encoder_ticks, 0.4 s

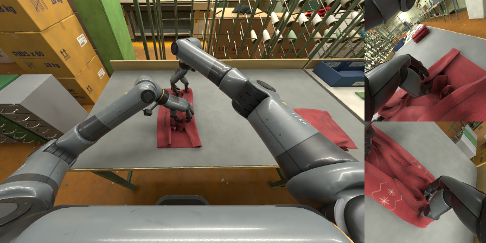R joints 79 16 -53 46 83 -83 -50, 673 0 38, 0 -31 -95, -2 95 -31, 27, tips 17 25 124, 25 68 125, 6 68 125, -15 69 121. L joints 36 43 -37 120 81 -68 -25, 473 -4 34, 0 -17 -99, -4 98 -17, 25, tips 17 -26 123, 25 -67 125, 6 -68 125, -14 -68 121. Torso joints 535. Base. Head 0 53. Camera 124 0 482, 60 0 -80, 0 -100 0
2942,2227,1440,2577,2991,1098,1482,27,17,25,124,25,68,125,6,68,125,-15,69,121,2457,2540,1624,3410,2974,1275,1759,25,17,-26,123,25,-67,125,6,-68,125,-14,-68,121,535,0,0,2048,2048,2651

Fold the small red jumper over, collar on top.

2957,2257,1444,2613,3025,1093,1507,37,17,18,124,26,75,125,6,76,125,-15,76,121,2481,2554,1647,3430,2989,1249,1799,34,17,-20,123,26,-73,125,6,-73,125,-15,-74,121,536,0,0,2048,2048,2651
